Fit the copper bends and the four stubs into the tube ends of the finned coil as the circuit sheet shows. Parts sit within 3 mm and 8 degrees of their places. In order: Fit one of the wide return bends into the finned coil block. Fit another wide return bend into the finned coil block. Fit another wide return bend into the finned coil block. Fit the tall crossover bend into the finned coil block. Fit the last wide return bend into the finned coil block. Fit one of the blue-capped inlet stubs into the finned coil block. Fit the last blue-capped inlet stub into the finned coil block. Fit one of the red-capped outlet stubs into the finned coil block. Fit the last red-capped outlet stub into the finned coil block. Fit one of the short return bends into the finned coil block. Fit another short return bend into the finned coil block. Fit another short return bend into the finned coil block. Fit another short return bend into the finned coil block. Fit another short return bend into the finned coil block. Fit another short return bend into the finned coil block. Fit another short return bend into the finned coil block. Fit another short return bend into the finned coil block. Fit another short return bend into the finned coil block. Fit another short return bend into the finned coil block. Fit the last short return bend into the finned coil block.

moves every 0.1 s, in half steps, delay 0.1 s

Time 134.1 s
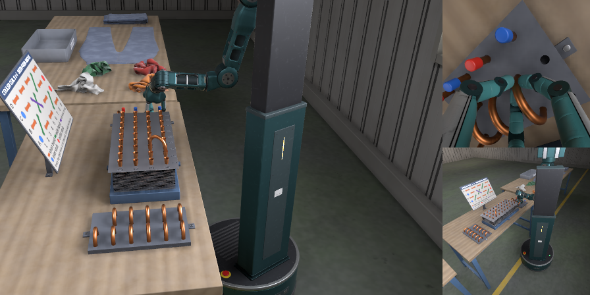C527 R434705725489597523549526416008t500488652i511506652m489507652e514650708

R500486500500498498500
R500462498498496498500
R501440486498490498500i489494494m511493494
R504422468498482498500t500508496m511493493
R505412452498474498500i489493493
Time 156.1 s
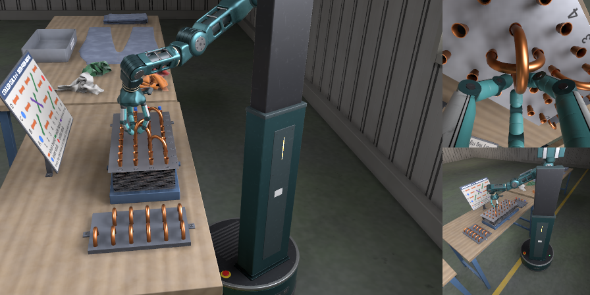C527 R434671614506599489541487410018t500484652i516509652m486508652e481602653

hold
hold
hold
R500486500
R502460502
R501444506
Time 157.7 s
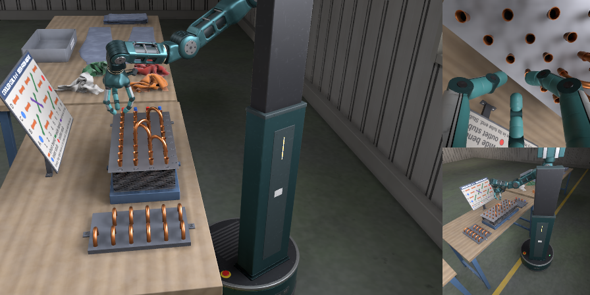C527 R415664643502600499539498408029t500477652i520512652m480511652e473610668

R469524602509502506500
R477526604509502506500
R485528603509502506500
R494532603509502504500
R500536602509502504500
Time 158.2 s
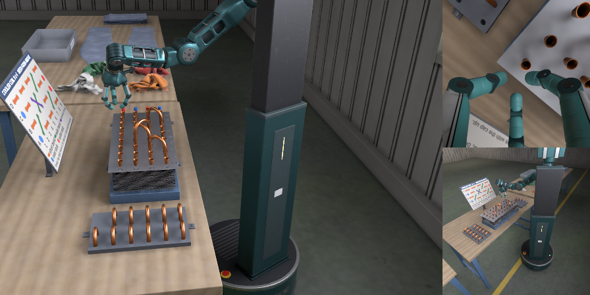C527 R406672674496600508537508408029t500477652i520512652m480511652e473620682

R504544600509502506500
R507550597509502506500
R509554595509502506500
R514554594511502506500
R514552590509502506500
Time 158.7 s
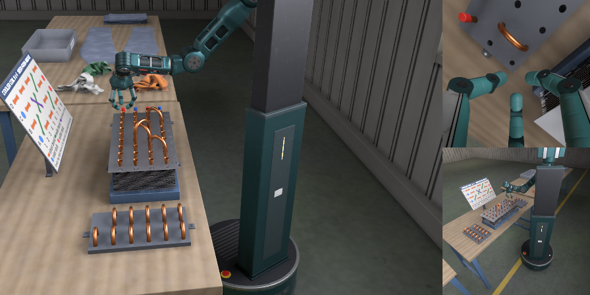C527 R406684701493598516535517408029t500477652i520512652m480511652e480631695

R514550580508502503500
R511552561508502503500
R508556534
R505552515
R503542507
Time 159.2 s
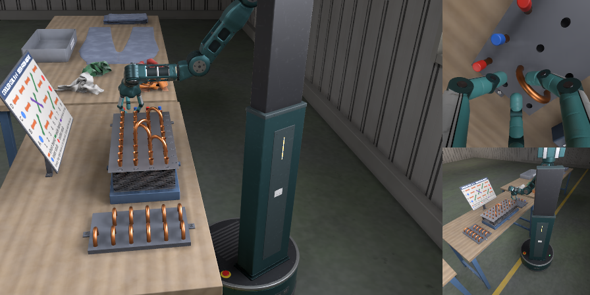C527 R409699720490597522533524409029t500477652i520512652m480511652e485637703

R502526502
hold
hold
hold
R500500500
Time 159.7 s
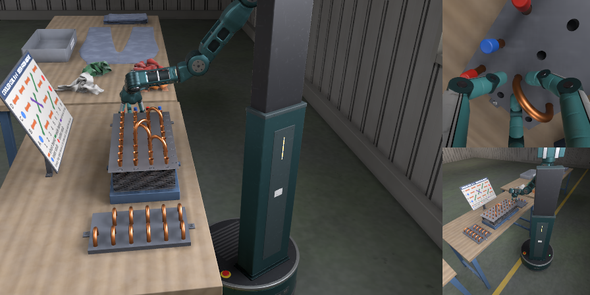C527 R410705721489597522533525409029t500477652i520512652m480511652e484636703

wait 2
Rt500505500i496498500m504498500
hold
Rt500505500m504498500
Rt500505500i496498500m504498500
Rt500505500i496498500m504498500
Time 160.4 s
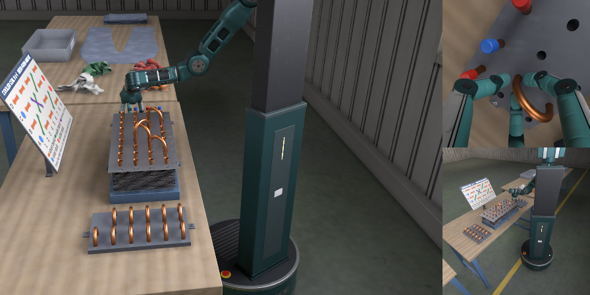C527 R410705721489597522533525409021t500482652i517510652m484509652e484636703

Rt500505500i496498500m504498500
Rt500505500i496498500m504497500
Rt500505500i496498500m504497500
Rt500500499i496498500m501500500
Rt500503498i496498498m504497497
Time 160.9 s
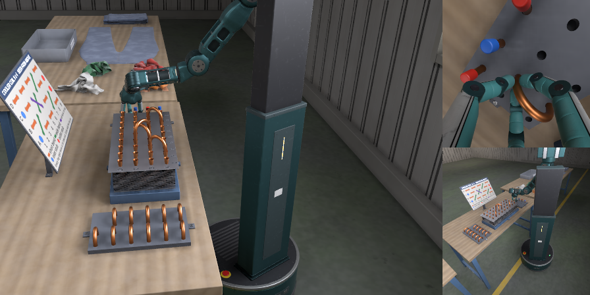C527 R409705721489597522533525409009t500489653i512507653m488507653e484636703

Rt500508496i492495495m510494494
Rt500509496i491495494
R500488500
R500464498500496500500t500507497
R502438486500490500500
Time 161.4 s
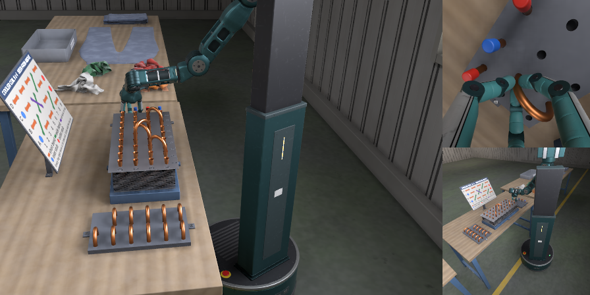C527 R409704721489597522533525409007t500489652i511506652m489506652e485636703

R504420466500482498500
R505410452498476498500t500507496i491495495m510494494
R505408448499474496500t500508496i489494494m512493493
R506412444499474496500t500509495i488493493m513492492
R505420438498474498500t500510495i487493492
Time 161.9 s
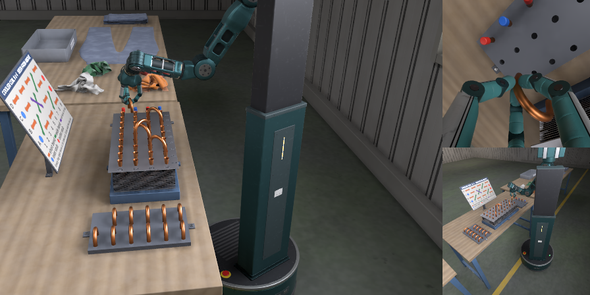C527 R411680710487597520551524417007t500490652i511506652m489506652e490640701

R505432428498476498500
R505446414499474496500
R508464402499474496500
R509482396500474498500
R509492394500474500500
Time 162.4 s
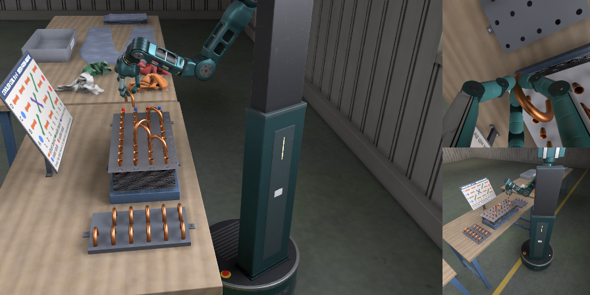C527 R412666690485598516568522430007t500490652i511506652m489506652e490638692

R509498394498474500500
R508500398498474498500
R507502406498476498500
R507504418498478500500
R507506430498482500500
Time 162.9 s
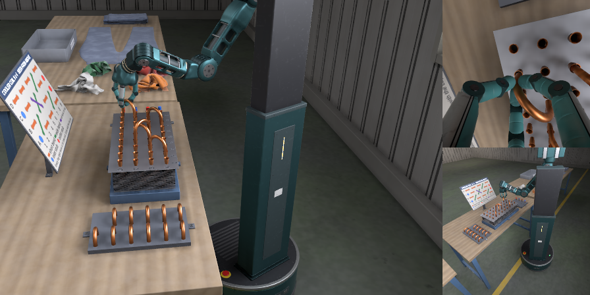C527 R415665659483598512584521450007t500490652i511506652m489506652e491634681

R506508446498486500500
R503508462498490500500
R502508478500494500500
R501504492
hold
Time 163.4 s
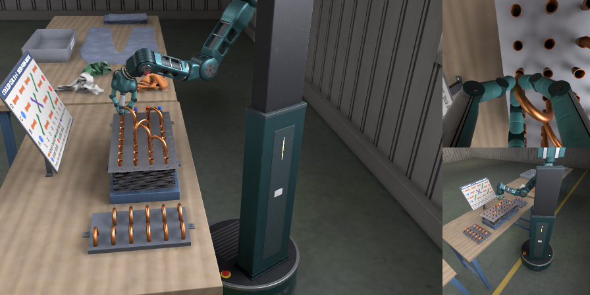C527 R416668648482598510589520459007t500490652i511506652m489506652e491632676

hold
hold
R500506500496502501500
R498512500
R500518502
R500522502498500500500
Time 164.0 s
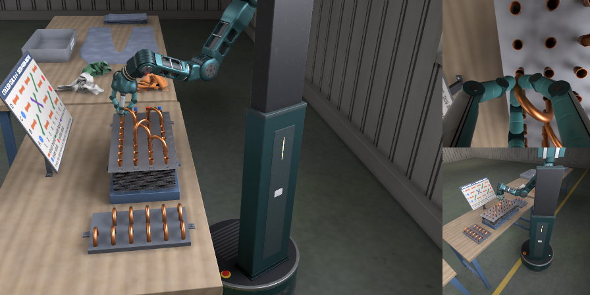C527 R416669648481598508589520458007t500490652i511506652m489506652e492633676

R500524500
R500520500
R502512500
hold
hold
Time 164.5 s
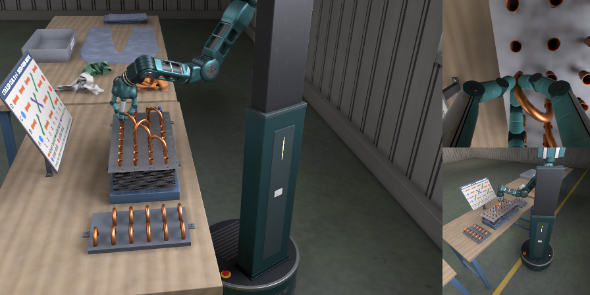C527 R416674648481598507589520458006t500490652i511506652m489506652e492634677

hold
Rt500505498i493497497m507496497
R500502500t500499500i499500500m501500500
Ri501500500m499500500
Rt500499500i501501500m499501500
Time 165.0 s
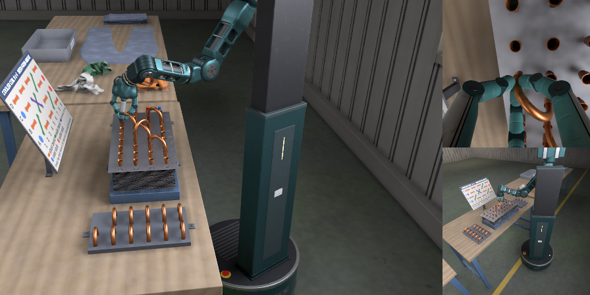C527 R416674648481598507589520458008t500489652i511506652m489507653e492634677

Rt500498499i502501499m498501499
Rt500497499i502501499m498501499
Rt500490500i507504500m493504500
Ri507504501
hold
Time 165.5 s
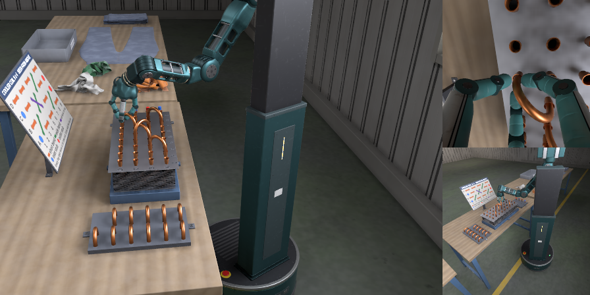C527 R416674648482598507589520458021t500481652i516509652m484509652e492634677

hold
R500486498m499501500
R501462496
R504448501500502500500t500499500
R507450516
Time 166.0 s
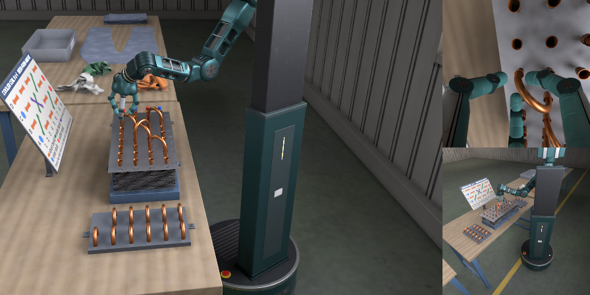C527 R416670647481598507589520458029t500477652i520511652m480511652e492633677

R515470543498502500500
R521496577496504499500
R525516598496506499500
R526528602496506499500
R528534603496504499500
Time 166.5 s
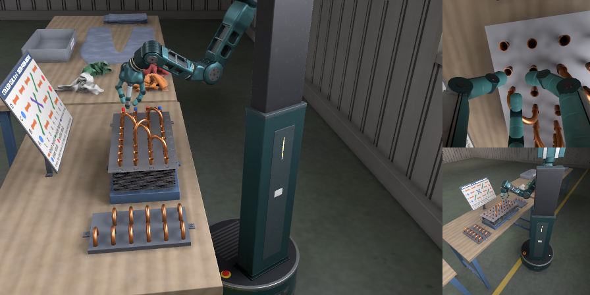C527 R421666665482598505587518454030t500477652i520511652m480512652e496639685

R527536600498504500500
R527538598498506500500
R527538598496506499500
R527540598496504499500
R525542600498504502500
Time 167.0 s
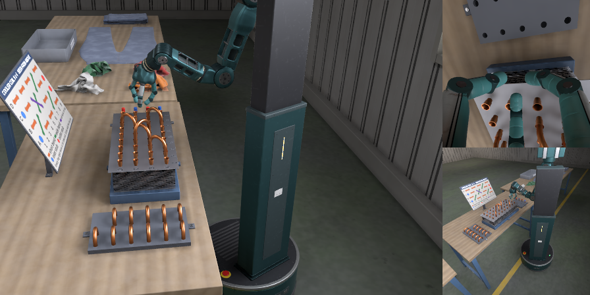C527 R428676692482598502585516450030t500477652i520511652m480512652e509648702

R525542600498504502500
R527540598496506499500
R527540596496506499500
R525542596498504500500
R526540594498504500500
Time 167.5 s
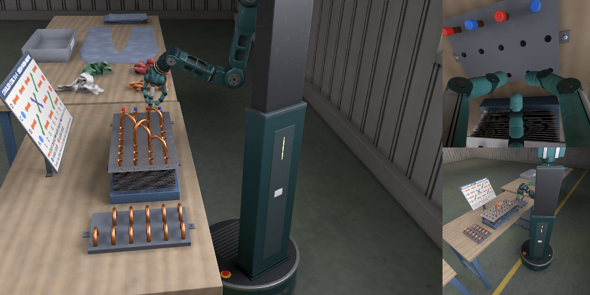C527 R435687719482598499583514445030t500477652i520511652m480512652e522652711

R524536590498504500500
R519536577498504502500
R514538557
R508536536500502500500
R503532517
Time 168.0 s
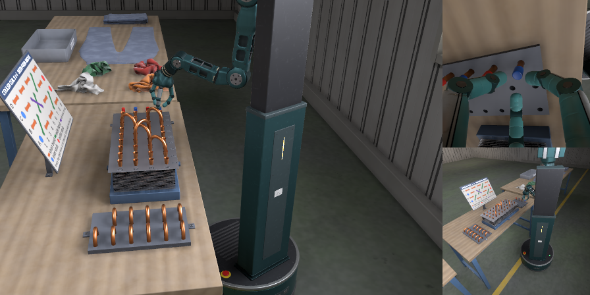C527 R440698740482598496581513443030t500477652i520511652m480512652e527652713

R499524506
hold
hold
hold
hold
Rt500504500i496498500m504498500
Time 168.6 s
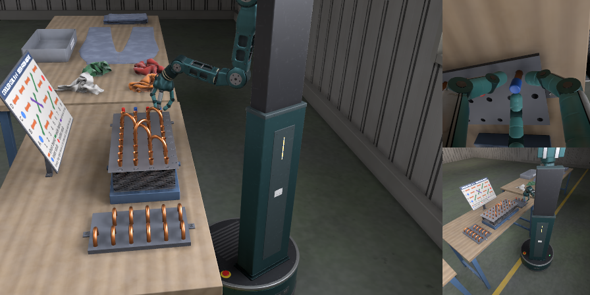C527 R440702741482598497581513442030t500477652i520511652m480512652e527652713

hold
Rt500504500i496498500m504498500
Rt500504500i496497500m504497500
Rt500504500i496498500m504498500
Rt500504500i496497500m504497500
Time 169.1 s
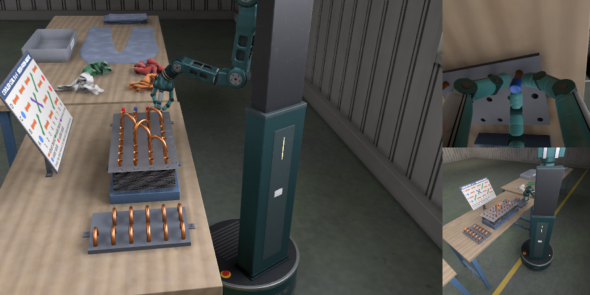C527 R440702741482598497581513442018t500482652i515509653m485509653e527652713

Rt500504500i495497500m505497500
Rt500502500i495497500m502499500
Rt500503498i495497497m505497497
R500500500t500507496i491495493m510494493
Rt500509495i489493492m512493492
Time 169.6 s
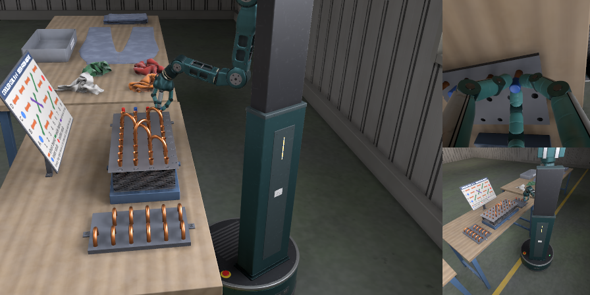C527 R440702741482598497581513442012t500485653i512507654m487507653e527652713

hold
R500486498
R499464494
R498448475502496498500
R498444445502490498500i488493493
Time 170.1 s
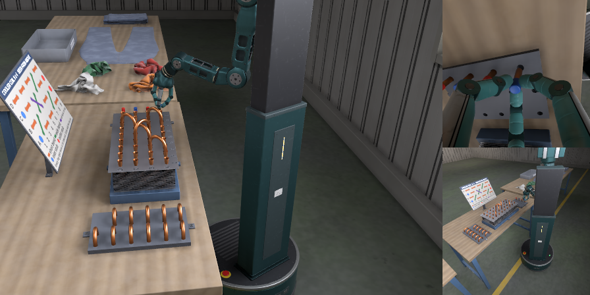C527 R440698740482598497581513442010t500486651i511507652m488507652e527652713

R498446420500484498500t500509496m512493493
R500446409500482498500
R499446402500482498500
R499446402501482496500
R497446402501480496500
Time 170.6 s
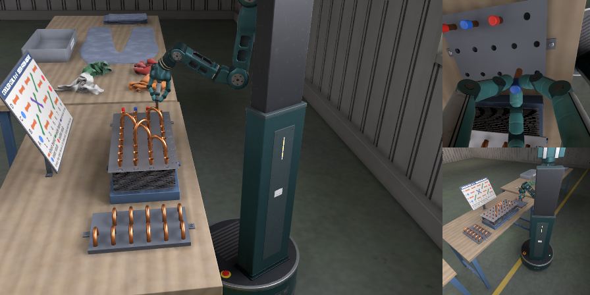C527 R440682717484599497589513456010t500486652i511507652m489507652e527652712

R497446402500480498500
R497446402500480498500
R499446402500482498500
R499446402498482498500
R497446402498480498500
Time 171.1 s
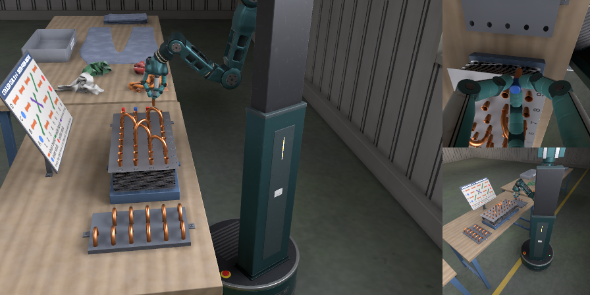C527 R440667690486599496595512472010t500486652i511507652m489507652e517651706

R497446402500480498500
R499446402500482498500
R500452400498482498500
R498462396498482498500
R499472394500480498500
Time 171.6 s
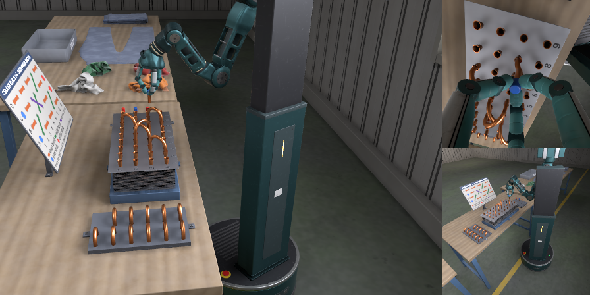C527 R440653663489599494599510489010t500486652i511507652m489507652e504645692

R499480392500480498500
R500484390498482500500
R500484390498482500500
R500486390500482500500
R498490390498482500500
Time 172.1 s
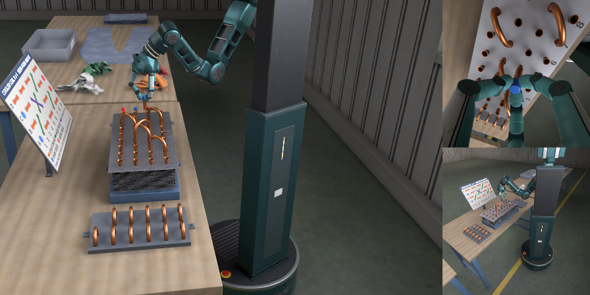C527 R440648633492599493599509507010t500486652i511507652m489507652e498636676

R499504392498480500500
R499522394498480500500
R498534396498482500500
R500540398498482500500
R500540400498482502500
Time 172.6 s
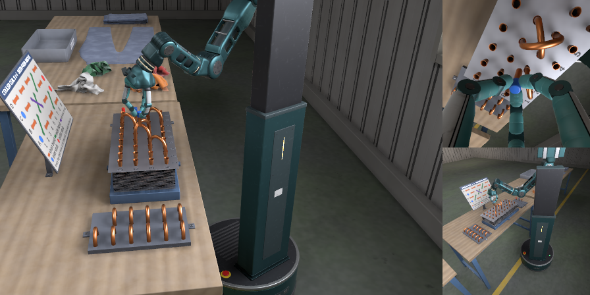C527 R440651606494599492597508523010t500486652i511507652m489507652e496625661

R499538406496482501500
R499534416496484501500
R498530431498488502500
R497524449498492500500
R499520463498494500500
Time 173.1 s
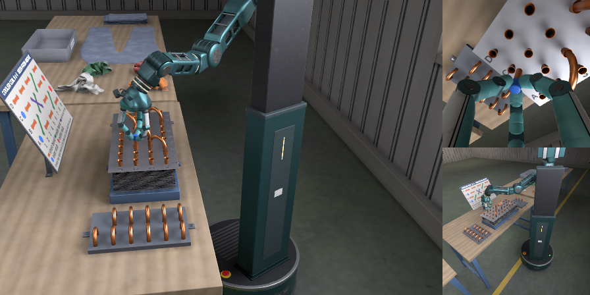C527 R441662580496599491592508539010t500486652i511507652m489507652e495611649

R498516479498496502500
R497508491498498502500
Ri488492493m511492494
Ri488492493m511492494
Ri488492492m511492493
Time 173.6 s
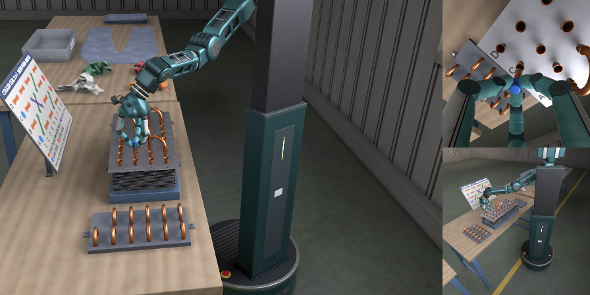C527 R440664576496599490591508541010t500486652i511507652m488507652e493604645

R500502502498500500500t500510495i488492493m512492493
R501508504496500501500i488492493m512492493
R501516504i488492493m511492493
R502522502i488492493m511492493
R500524500i488492493m511492493
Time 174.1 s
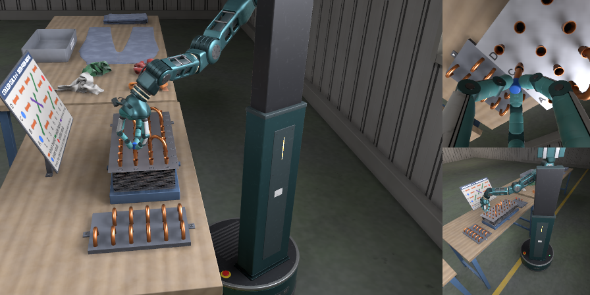C527 R440667577495599488591509541010t500486651i511506652m488507652e494607647

R500524500i488492493m511492493
R500516500i488492493m511492494
R500506500i488492493m511492494
Ri488492493m511492494
Ri488492493m511492493
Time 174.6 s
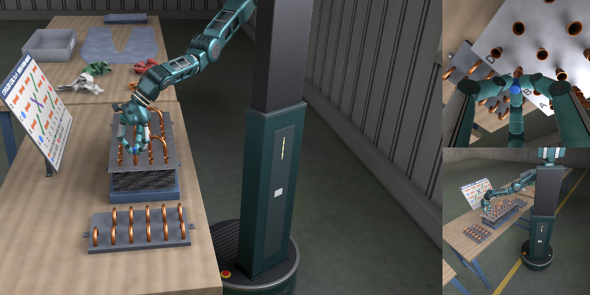C527 R440671577495599488591509541010t500486651i511506652m488507652e494606646

Ri488492493m512491493
Ri488492493m511491493
Rt500507497i491494495m509494495
Rt500502499i497498499m503498499
Rt500499500i501500500m499500500
Rt500499500i501501500m499501500
Rt500498500i502501500m499501500
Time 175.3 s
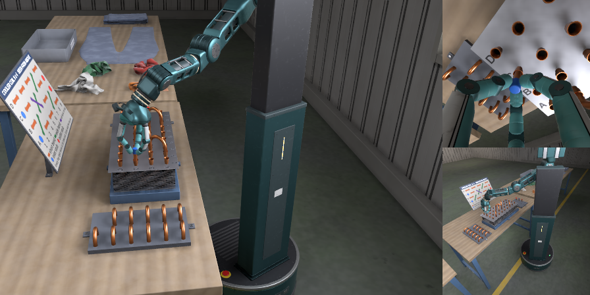C527 R441671577495599488591510541012t500485652i512507652m488507652e494606646

Rt500498500i502501500m498501500
Rt500494500i506503500m494503500
R500498500i506504500m494504500
hold
hold
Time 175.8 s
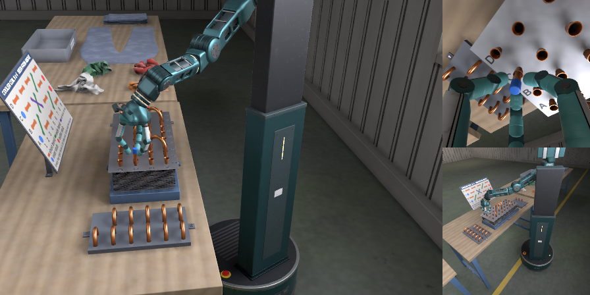C527 R440671577495599488591509541026t500478652i518510652m482511652e494606646

R500496502t500499500
R499478506500502500500
R497462518500504500500t500499501
R493462548498508498500
R490468579499514496500
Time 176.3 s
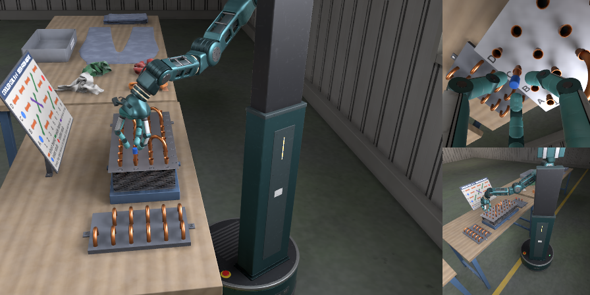C527 R440665579495599487592510539029t500477652i520511652m480511652e494609648

R487472597501518496500
R483472603501518496500
R481474604501518496500
R481478606503520494500
R483488607503520494500
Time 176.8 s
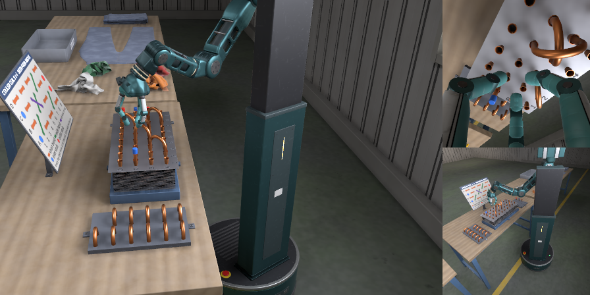C527 R436658606496599487597507523029t500477653i520511652m480511652e495626663

R482500609503520496500
R480510608503518496500
R480516608501518496500
R483518607501520496500
R483520607501520496500
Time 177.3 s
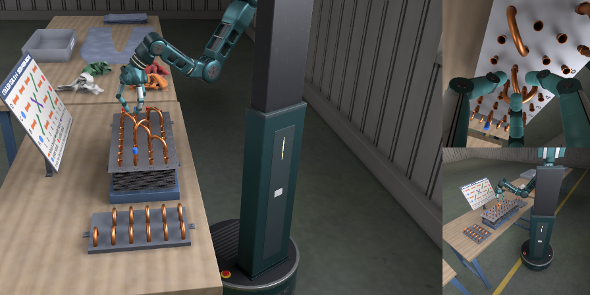C527 R430659635497599488600504505029t500477653i520511652m480511652e494635677

R482526602503518496500
R482530602503518496500
R483532603501518496500
R483534603501520496500
R484534601503520496500
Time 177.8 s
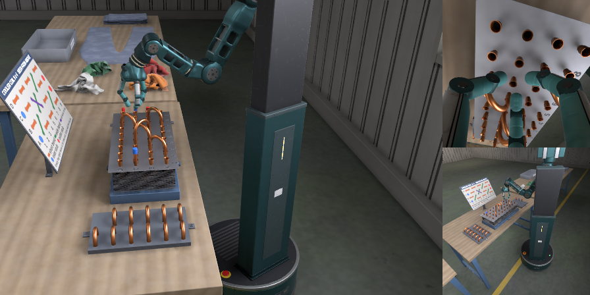C527 R425667664499599489599500487029t500477653i520511652m480511652e495641692

R484532601502518498500
R482534600500518498500
R484538601501520496500
R484540599502520498500
R484542599502518498500
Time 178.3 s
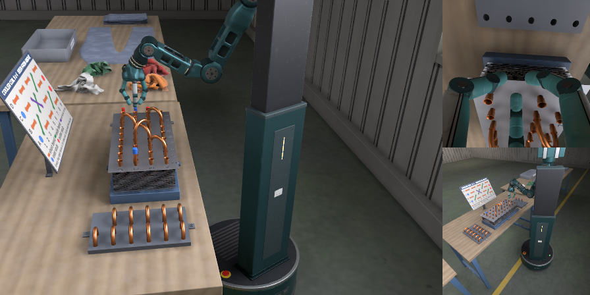C527 R421676691500599490595497469029t500477653i520511652m480511652e497644703

R484542599502518498500
R483542596502518498500
R485542597502518498500
R485542597500518498500
R483538593500518498500
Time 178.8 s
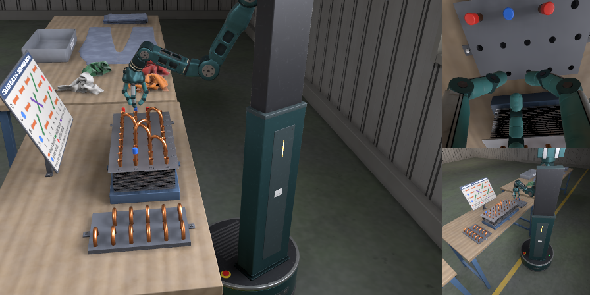C527 R416688718501600491588495454029t500477653i520511652m480511652e496644712

R485536583502516498500
R490536565502514498500
R493536548502510500500
R498534524502506500500
R499530508
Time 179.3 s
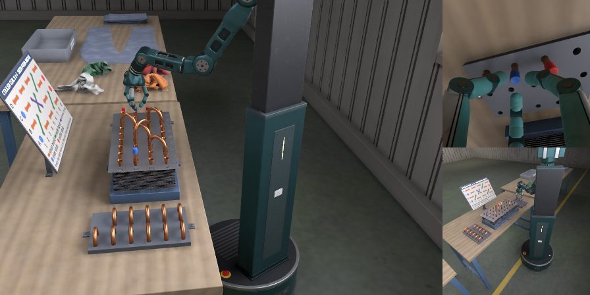C527 R413699737501600491582494443029t500477653i520511652m480511652e491641719

R500516500
R500504500
hold
R500500500
Rt500504500i498499500m502499500
Rt500506500i496498500m504498500
Rt500506500m504498500
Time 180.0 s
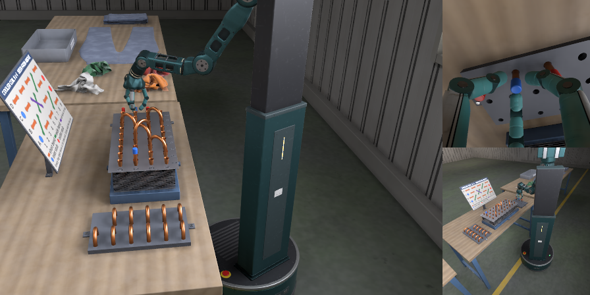C527 R413702737501600491581494442028t500477653i519511652m480511652e491641719

R500500498t500506500i496498500m504497500
Rt500506500i496498500m504497500
R500500500t500506500i496498500m504497500
Rt500506500i496497500m505497500
Rt500503499i498499499m503499499
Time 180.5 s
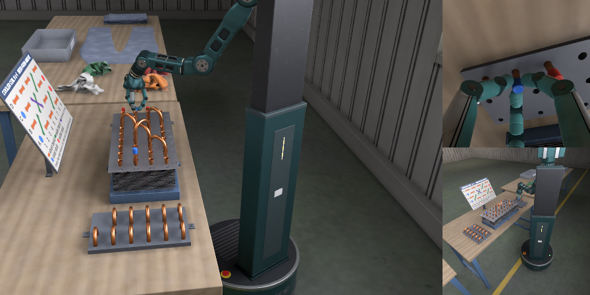C527 R413702737501600491581494442013t500487653i514508653m486508653e491641719

Rt500506496i492496495m508496495
Rt500509494i487493492m513493492
R500498500t500511494i486492492m514492492
R501478496
R504456489502498500500t500510495
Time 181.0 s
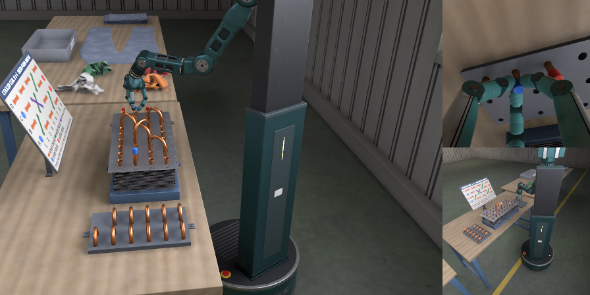C527 R413702737501600491581494442010t500489652i513507652m488507652e491641719

R510448465502494500500
R519450442500490500500
R526450423500488500500
R527448416500486500500
R528450412500486498500
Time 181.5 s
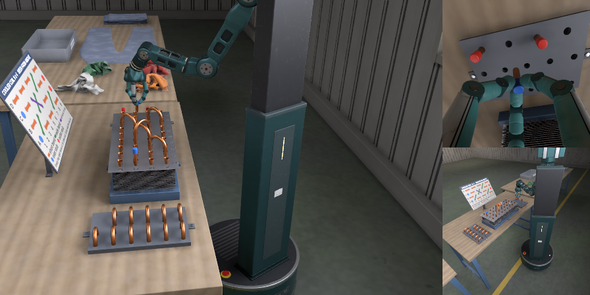C527 R416688725501600493585496448010t500489652i513507652m488507652e495643715

R528450412500486498500
R528450412500488500500
R528450412498488500500
R528450412498486498500
R528448412500486498500
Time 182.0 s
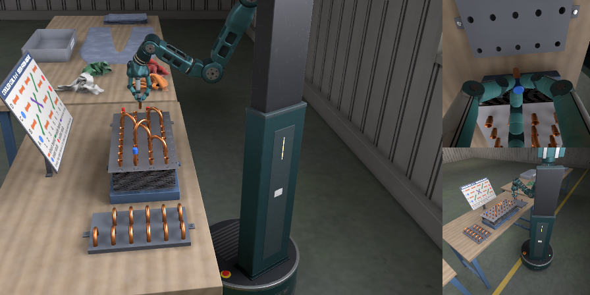C527 R425675701501600493591496459010t500489652i513507652m488507652e499645706

R529450410500486498500
R529452410500486500500
R529452410500486500500
R528452412500488500500
R529456410498488498500
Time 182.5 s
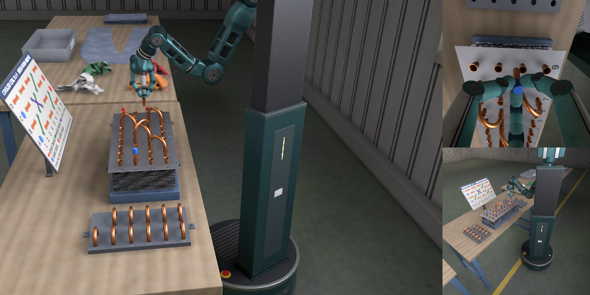C527 R432662679502600494595497470010t500489652i513507652m488507652e497643696

R529462408498486498500
R529476406500486500500t500509495i486493492m514493492
R532490402500486500500
R534496400500488498500i486493492m514493492
R533496398500488500500i486493493m514493492
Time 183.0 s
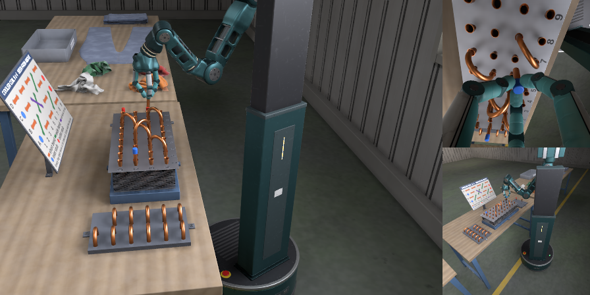C527 R441653651502600495599497483010t500489652i513507652m488507652e496638682

R532496400500486500500i486493493m514494492
R532496400498486500500i486493492m514494492
R532496400498488500500i486493492m514494492
R532498400500488500500i486493492m514494492
R532496400500486500500i486493492m514494492
